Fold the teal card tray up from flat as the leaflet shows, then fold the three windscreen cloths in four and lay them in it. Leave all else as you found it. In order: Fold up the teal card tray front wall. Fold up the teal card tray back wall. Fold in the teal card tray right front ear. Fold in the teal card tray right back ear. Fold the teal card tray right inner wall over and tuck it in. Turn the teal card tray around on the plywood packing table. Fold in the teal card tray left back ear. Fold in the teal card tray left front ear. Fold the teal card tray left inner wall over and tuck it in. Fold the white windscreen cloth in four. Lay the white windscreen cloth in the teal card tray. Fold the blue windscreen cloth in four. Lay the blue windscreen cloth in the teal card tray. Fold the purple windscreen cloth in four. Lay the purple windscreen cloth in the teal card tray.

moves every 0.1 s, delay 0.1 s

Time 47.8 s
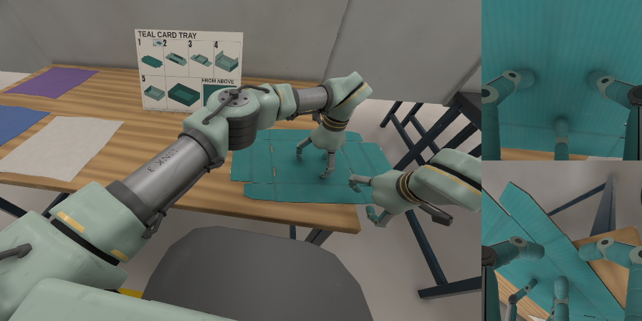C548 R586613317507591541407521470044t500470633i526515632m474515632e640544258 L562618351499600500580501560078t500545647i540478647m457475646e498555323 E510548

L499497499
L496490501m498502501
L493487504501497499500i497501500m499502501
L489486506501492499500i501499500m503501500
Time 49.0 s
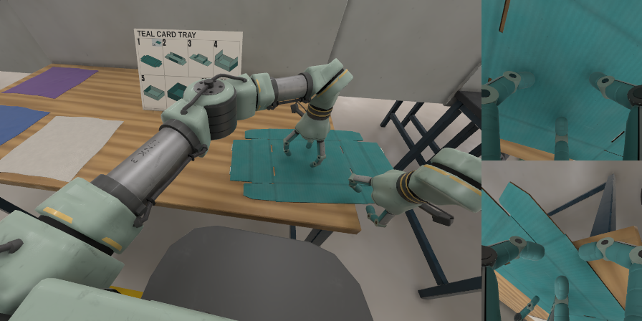C548 R581615314507591541407521469044t500470633i526515632m474515632e636545256 L547615355500600500555500584075t500546647i539478647m461477647e482555326 E510548

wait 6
L498499499
hold
hold
hold
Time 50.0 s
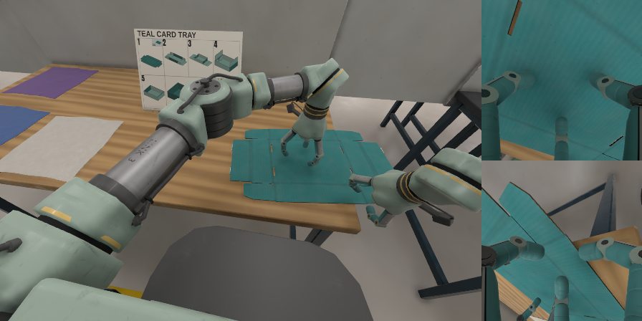C548 R581615314507591541407521469044t500470633i526515632m474515632e636545256 L546616356500600500553500585075t500546647i539478647m461477647e481556327 E510548

L498498499t500505501i505497501m495497501
Lt500517503i515491503m485492503
Lt500530501i524486501m476486501
Lt500528499i526485499m474485499
Li518489497
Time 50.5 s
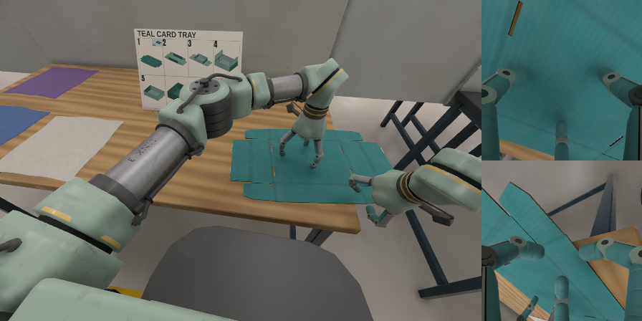C548 R581615314507591541407521469044t500470633i526515632m474515632e636545256 L546615356500600500553500585117t500568649i557467649m443467649e481555327 E510548

Lt500511498
Lm497498499
Lt500503499
Lt500494500i496502500m503502500
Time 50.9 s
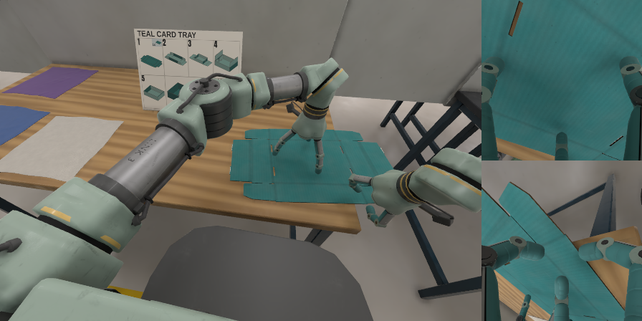C548 R581615314507591541407521469044t500470633i526515632m474515632e636545256 L546615356500600500553500585142t500583647i570459647m430459647e481555327 E510548

Lt500487500i489506500m510506500
Lt500488500i490506500
Lt500490499i491506499m508505499
Lt500494499i491506499m508505499
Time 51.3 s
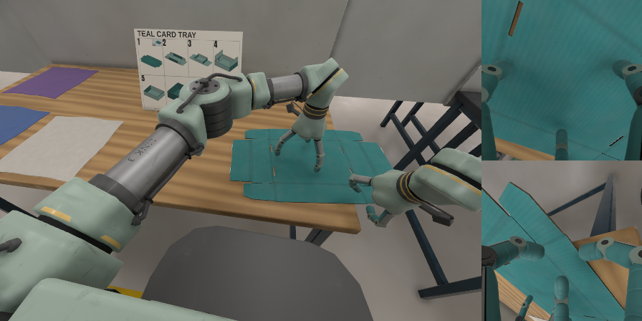C548 R581615314507591541407521469044t500470633i526515632m474515632e636545256 L546615356500600500553500585124t500571647i560465647m439465647e481555327 E510548

Lt500494500i490506500m509505500
Lt500495500i489506500m510505500
Lt500493500i488506500m510506500
Lt500492500i489506500m510506500
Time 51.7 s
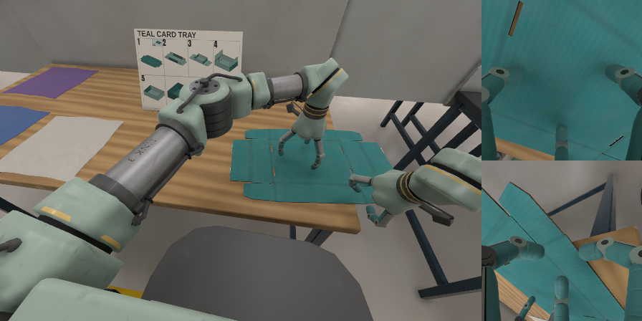C548 R581615314507591541407521469044t500470633i526515632m474515632e636545256 L546615356500600500553500585102t500563647i548472646m449471647e481555327 E510548

Lt500492500i489506500m510506500
Lt500492500i490506500m510506500
Lt500492500i490506500m510506500
Lt500491500i496503500m510506500
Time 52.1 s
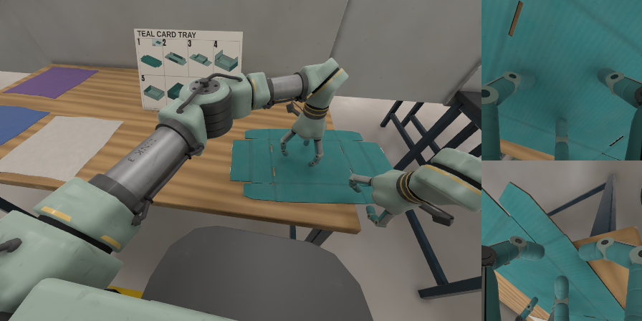C548 R581615314507591541407521469044t500470633i526515632m474515632e636545256 L546615356500600500553500585077t500553647i536479646m461478647e481555327 E510548

Lt500489500i496502500m505503500
Lt500488500i498501500m504502500
Lt500495500i499500500
Lt500494498i489507497m512507496
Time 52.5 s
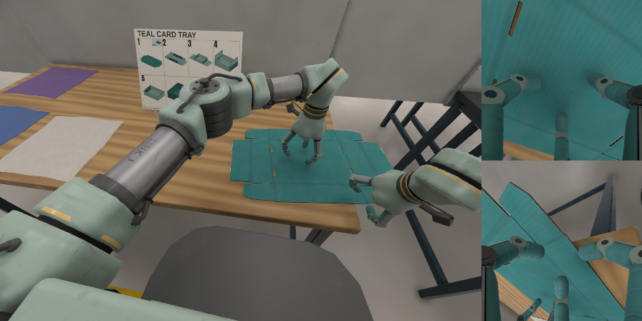C548 R581615314507591541407521469044t500470633i526515632m474515632e636545256 L546615356500600500553500585059t500540647i531482646m468482647e481555327 E510548

Lt500497500i499501500m501501500
Lt500492499i493504498m508505498
Lt500484496i485509494m515509494
Lt500499501i504498501m496498501
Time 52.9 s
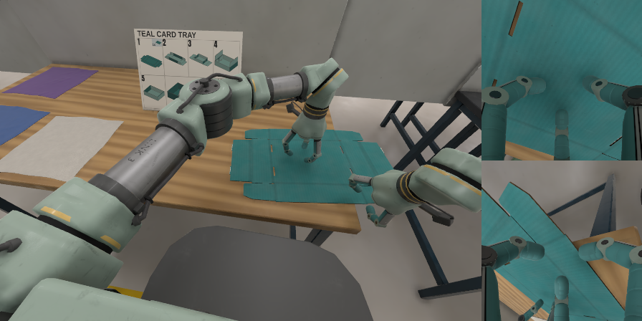C548 R581615314507591541407521469044t500470633i526515632m474515632e636545256 L546615356500600500553500585045t500534646i525485645m475486645e481555327 E510548

hold
hold
hold
hold
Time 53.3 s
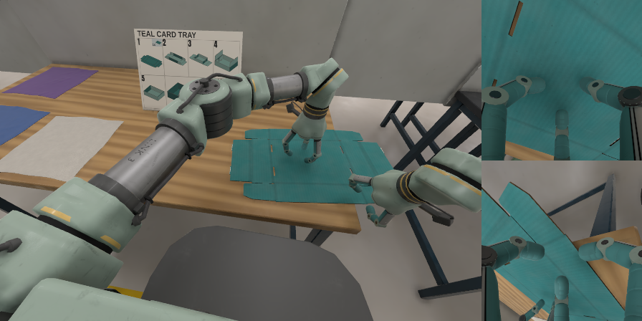C548 R581615314507591541407521469044t500470633i526515632m474515632e636545256 L546615356500600500553500585052t500534647i529483646m471484647e481555327 E510548

Lm499499500
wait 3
L499500499
hold
L499502499
hold
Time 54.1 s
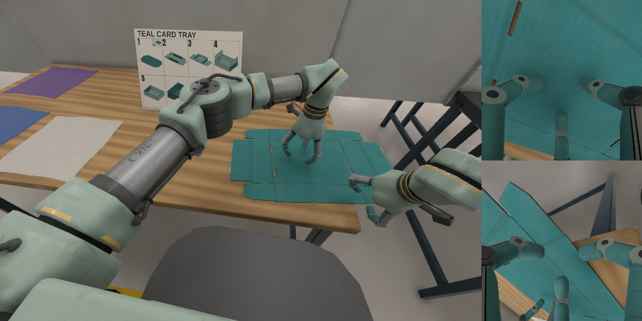C548 R581615314507591541407521469044t500470633i526515632m474515632e636545256 L546616356500600500553500585054t500535647i530483646m469483647e481556327 E510548

L498502499
L498502499
L498502498
L498502499
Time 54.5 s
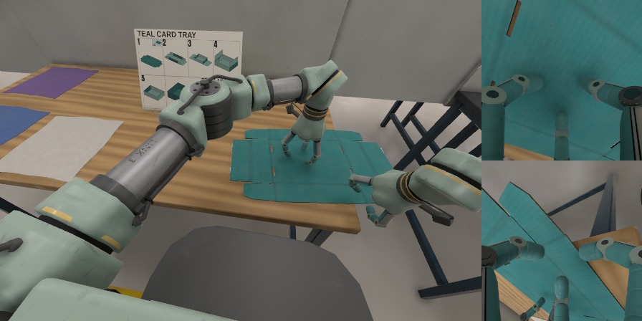C548 R581615314507591541407521469044t500470633i526515632m474515632e636545256 L546617356500600500553500585054t500535647i530483646m469483647e481556327 E510548

L499502499
hold
L499501499
hold
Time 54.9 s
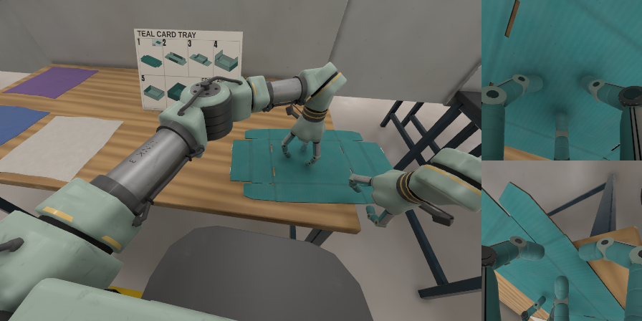C548 R581615314507591541407521469044t500470633i526515632m474515632e636545256 L546618356500600500553500585054t500535647i530483646m469483647e481557327 E510548

hold
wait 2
R499500500501499500500
R499501501501498500500 L498500498
R500504503501496500500 L499501498
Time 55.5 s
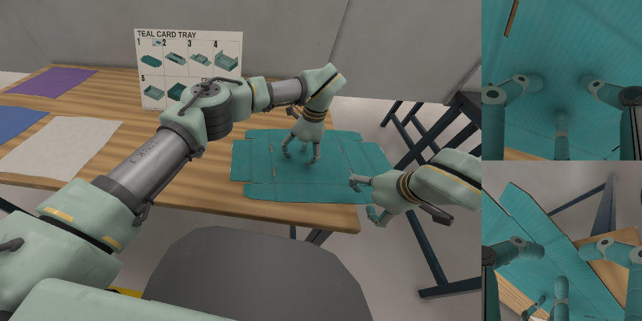C548 R581615314507591542407521469044t500470633i526515632m474515632e636545256 L546618356500600500553500585054t500535647i530483646m469483647e481557327 E510548

R500507504500494500500 L499503499
R501509505500492500500 L499504499
R500511505500491500500 L499505499
R500511505500492500500 L498505499
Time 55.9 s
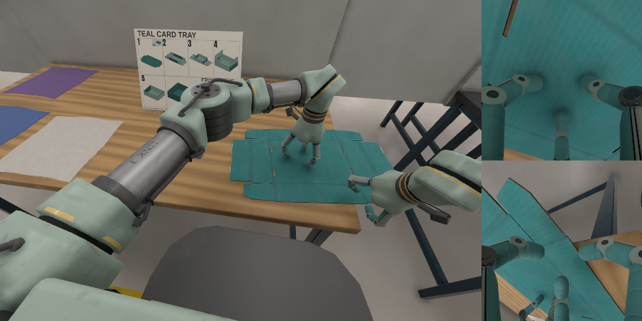C548 R582617316504591542409521464044t500470633i526515632m474515632e637547255 L546619356500600500553500585054t500535647i530483646m469482647e481558327 E510548

R500512504500494500500 L498506498
R499512503
R499512503 L498507499
R499510502 Lt500501500
